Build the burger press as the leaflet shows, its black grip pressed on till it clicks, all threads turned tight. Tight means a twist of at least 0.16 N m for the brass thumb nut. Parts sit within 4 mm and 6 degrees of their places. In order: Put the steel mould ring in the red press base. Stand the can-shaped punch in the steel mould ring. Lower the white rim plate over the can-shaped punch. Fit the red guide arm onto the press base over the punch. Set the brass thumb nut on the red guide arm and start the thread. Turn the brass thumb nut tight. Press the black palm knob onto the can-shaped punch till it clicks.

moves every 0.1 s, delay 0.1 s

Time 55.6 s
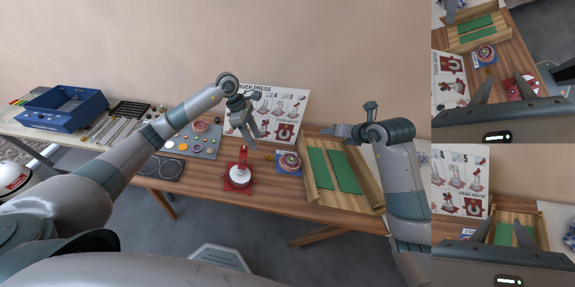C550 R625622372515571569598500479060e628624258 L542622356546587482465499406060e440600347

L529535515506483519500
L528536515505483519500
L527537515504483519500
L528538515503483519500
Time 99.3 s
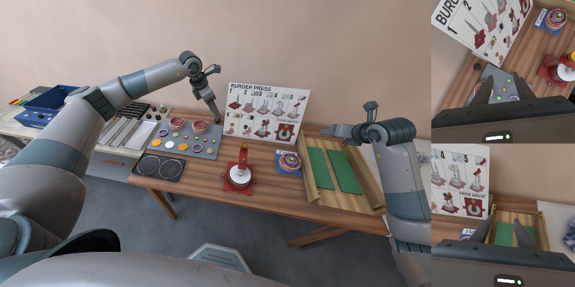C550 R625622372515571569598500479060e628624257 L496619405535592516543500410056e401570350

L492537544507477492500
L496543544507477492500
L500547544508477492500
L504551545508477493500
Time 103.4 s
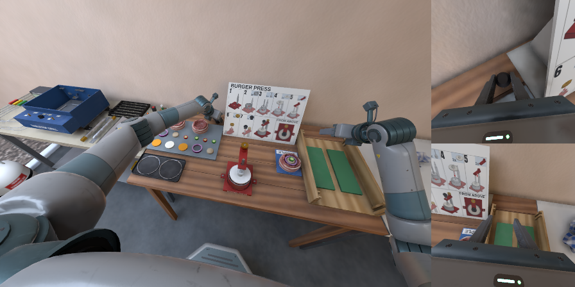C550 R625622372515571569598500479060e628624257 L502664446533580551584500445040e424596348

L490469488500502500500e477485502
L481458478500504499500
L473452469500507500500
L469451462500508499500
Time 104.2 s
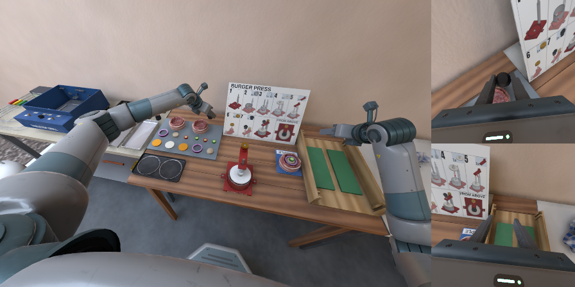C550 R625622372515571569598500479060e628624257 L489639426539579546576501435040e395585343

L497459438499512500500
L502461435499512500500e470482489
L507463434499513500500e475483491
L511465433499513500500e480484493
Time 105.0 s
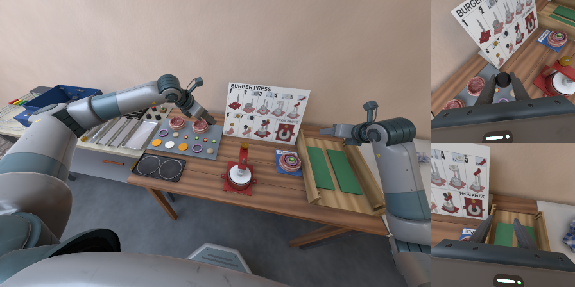C550 R625622372515571569598500479060e628624257 L493616386550580534556501417040e379575338

L524473432499513500500
L527476432499513500500
L531480434500512500500e519494514
L535485438500512499500e528495517
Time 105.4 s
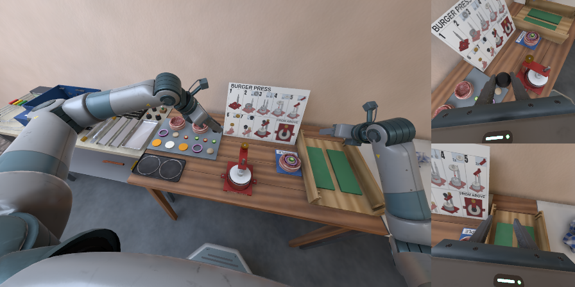C550 R625622372515571569598500479060e628624258 L501608364554580527544501410040e382573340

L540490444500511500500
L544498450499510500500
L548505457499509500500
L553512464499508500500
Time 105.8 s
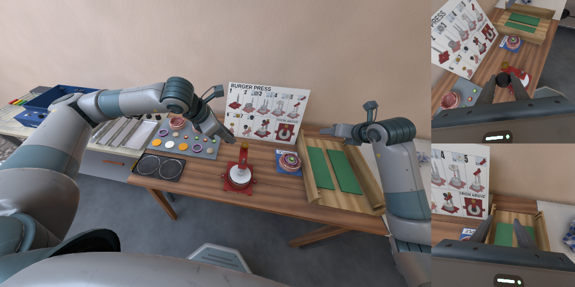C550 R625622372515571569598500479060e628624258 L514606348557580520533500406040e395573347

L551517471500507499500e555518515
L546518479500505499500e549516511
L534514486
L519508492
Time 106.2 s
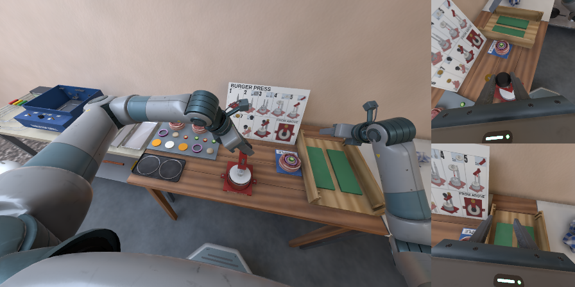C550 R625622372515571569598500479060e628624258 L528612340558580517528500404040e408577351

hold
hold
hold
hold
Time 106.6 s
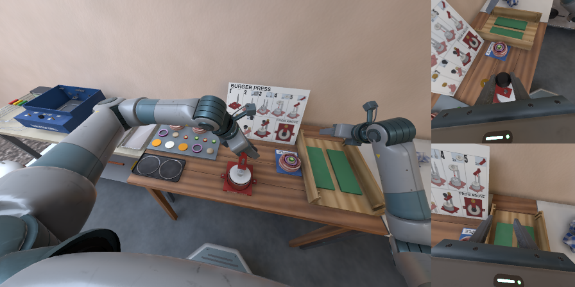C550 R625622372515571569598500479060e628624258 L532613339558580516527500404040e414579352

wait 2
L498500498
L496501498
L494502497
L492502497
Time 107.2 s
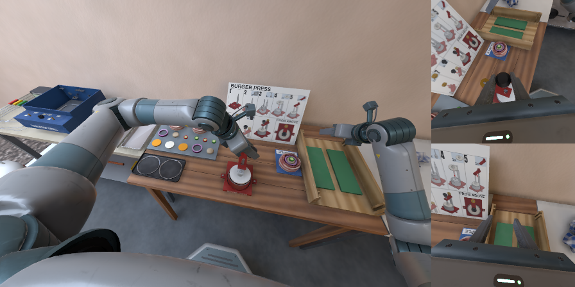C550 R625622372515571569598500479060e628624258 L531614339558580516527500404040e413579352

L492503497
L492503497
L493503498
L493503498
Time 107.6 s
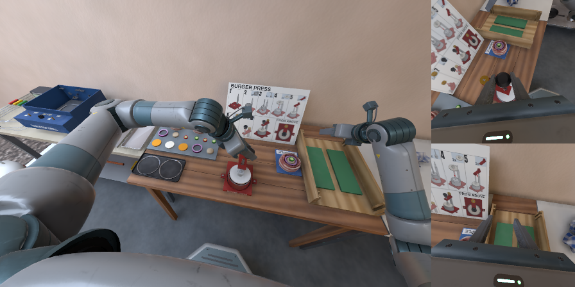C550 R625622372515571569598500479060e628624258 L529615338558580516527500404040e411580351

L492503498
L492503497
L492503497
L493504497
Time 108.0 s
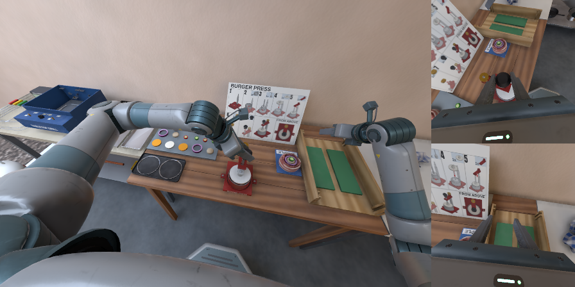C550 R625622372515571569598500479060e628624258 L527616338558580516527500404040e408581350

L494505498
L495505498
L496506498
L497506498
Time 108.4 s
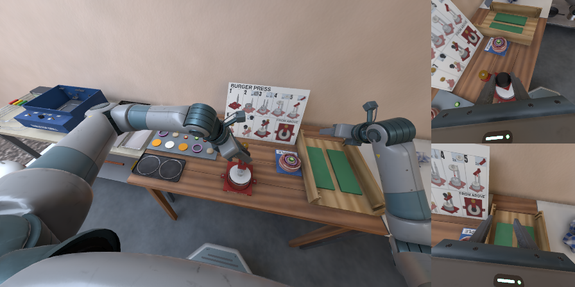C550 R625622372515571569598500479060e628624258 L525618338558580516527500404040e406583349

L498507499
L498507499
L498507499
L498507499
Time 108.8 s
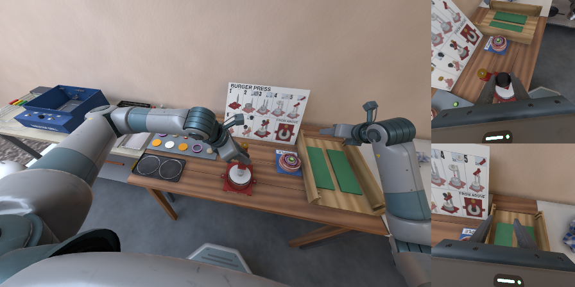C550 R625622372515571569598500479060e628624258 L525621338559579516527500404040e406585348

L499506499
hold
L499499499
hold
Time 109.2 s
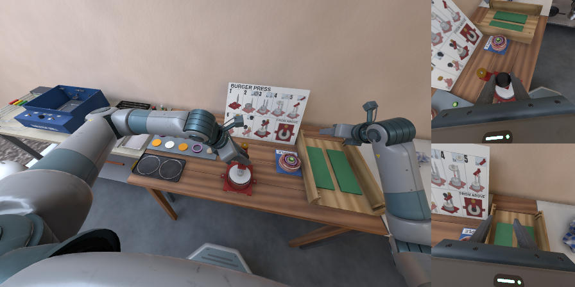C550 R625622372515571569598500479060e628624258 L525621338559579517527500404040e406586348

hold
hold
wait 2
L499503499
L499506499
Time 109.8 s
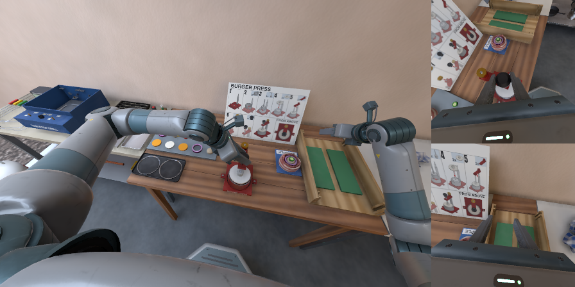C550 R625622372515571569598500479060e628624258 L525621338558579516527500404040e406585348

L499510500
L499513500
L499517500
L499519500
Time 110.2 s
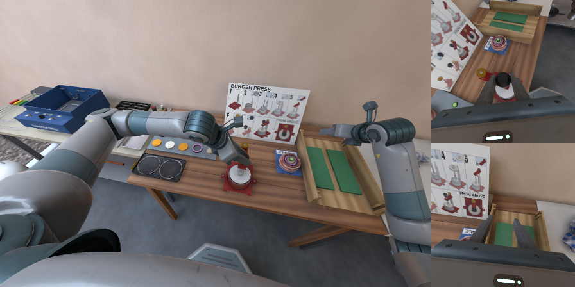C550 R625622372515571569598500479060e628624258 L526622338560579517527500404040e405587348

L499520500499500502500
hold
hold
L499514500
L498509500
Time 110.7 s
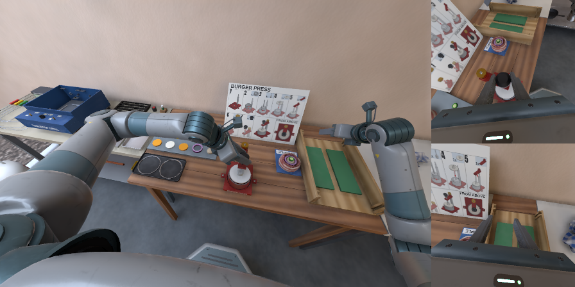C549 R625622373515571569598500479060e628624259 L526622339561578517527501404040e405587348

L498503500
L498498500
L498497500
hold
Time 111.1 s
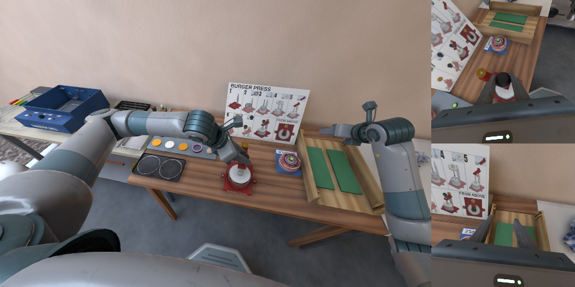C550 R625622372515571569598500479060e628624258 L525621338559579516527500404040e405586348

hold
hold
hold
hold
